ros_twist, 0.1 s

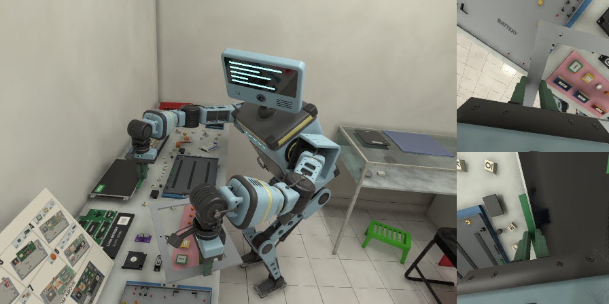R 680 -62 47, 0 0 -100, 88 -47 0, 11. L 636 508 113, -1 1 -100, -9 -100 -1, 26. Base. Camera 862 983 742, -42 -77 -48, -89 44 9

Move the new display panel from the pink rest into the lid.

right_twist: {linear: {x: -0.094, y: 0.017, z: 0.086}, angular: {x: 0.00, y: 0.00, z: 0.00}}
right_gripper: {position: 0.000}
left_twist: {linear: {x: 0.000, y: 0.000, z: 0.000}, angular: {x: 0.00, y: 0.00, z: 0.00}}
left_gripper: {position: 0.000}
cmd_vel: {linear: {x: 0.000, y: 0.000}, angular: {z: 0.00}}
